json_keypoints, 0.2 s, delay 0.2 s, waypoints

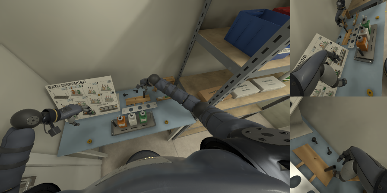R 612 -125 122, 0 0 -100, 97 26 0, 17, tips 15 25 124, 15 69 126, 6 43 74, -10 40 66, -21 39 60. L 411 275 216, 0 0 -100, -71 71 0, 62, tips 15 -8 125, 24 -85 125, 6 -85 125, -10 -40 66, -21 -39 60. Base. Camera 121 -16 738, 56 -13 -82, -23 -97 0
{"right": {"points": [612.1, -125.1, 241.5, 594.2, -129.5, 121.6, 629.5, -119.9, 121.5], "thumb": [15.0, 24.5, 124.2], "index": [15.5, 69.1, 125.7], "middle": [6.3, 43.1, 74.1], "ring": [-9.8, 39.9, 66.0], "little": [-21.0, 39.4, 59.9]}, "left": {"points": [410.5, 275.0, 335.5, 381.9, 303.5, 215.4, 439.9, 245.8, 215.7], "thumb": [15.1, -8.2, 124.5], "index": [24.2, -85.2, 125.4], "middle": [6.3, -84.9, 125.2], "ring": [-10.3, -40.2, 66.4], "little": [-21.4, -39.1, 59.8]}, "base": [0.0, 0.0, 0.000]}

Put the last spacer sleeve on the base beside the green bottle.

{"right": {"points": [611.7, -125.3, 236.4, 594.3, -129.7, 116.3, 629.9, -120.0, 116.4], "thumb": [15.1, 24.0, 125.0], "index": [14.9, 67.9, 125.6], "middle": [6.3, 43.2, 74.0], "ring": [-9.9, 39.8, 66.0], "little": [-21.7, 39.5, 59.5]}, "left": {"points": [410.3, 274.2, 336.1, 381.6, 302.9, 215.9, 439.9, 245.0, 216.2], "thumb": [15.0, -8.5, 124.5], "index": [24.2, -86.0, 125.4], "middle": [6.3, -85.1, 125.2], "ring": [-10.4, -40.3, 65.8], "little": [-20.9, -39.1, 59.0]}, "base": [0.0, -0.1, 0.000]}
